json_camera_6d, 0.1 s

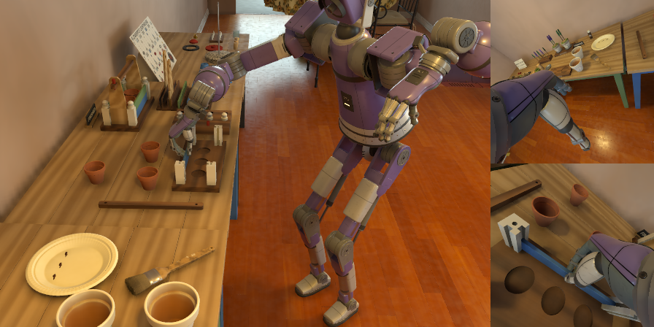R -206 -37 1587, 19 84 51, -98 17 8, 3, tips 16 38 125, 21 56 123, 5 55 122, -12 64 122. L 342 -83 1036, -1 85 53, 84 -28 47, 96, tips 15 12 123, 21 -106 124, 4 -106 125, -13 -107 122. Base. Camera 1663, 1 -85 -53
{"right": {"position": [-0.206, -0.037, 1.587], "rotation": [0.021, 0.516, -0.856, -0.982, 0.169, 0.079], "gripper": 0.003, "thumb": [0.016, 0.038, 0.125], "index": [0.021, 0.056, 0.123], "middle": [0.005, 0.055, 0.122], "ring": [-0.012, 0.064, 0.122]}, "left": {"position": [0.342, -0.083, 1.036], "rotation": [-0.544, -0.448, 0.709, 0.839, -0.280, 0.467], "gripper": 0.096, "thumb": [0.015, 0.012, 0.123], "index": [0.021, -0.106, 0.124], "middle": [0.004, -0.106, 0.125], "ring": [-0.013, -0.107, 0.122]}, "base": [0.000, 0.000, 0.000]}

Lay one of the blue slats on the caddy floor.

{"right": {"position": [-0.206, -0.036, 1.588], "rotation": [0.021, 0.516, -0.856, -0.982, 0.170, 0.078], "gripper": 0.000, "thumb": [0.015, 0.043, 0.122], "index": [0.020, 0.054, 0.121], "middle": [0.005, 0.053, 0.120], "ring": [-0.012, 0.065, 0.122]}, "left": {"position": [0.342, -0.083, 1.036], "rotation": [-0.544, -0.448, 0.709, 0.839, -0.280, 0.467], "gripper": 0.096, "thumb": [0.015, 0.012, 0.123], "index": [0.021, -0.106, 0.124], "middle": [0.004, -0.106, 0.125], "ring": [-0.013, -0.107, 0.122]}, "base": [0.000, 0.000, 0.000]}
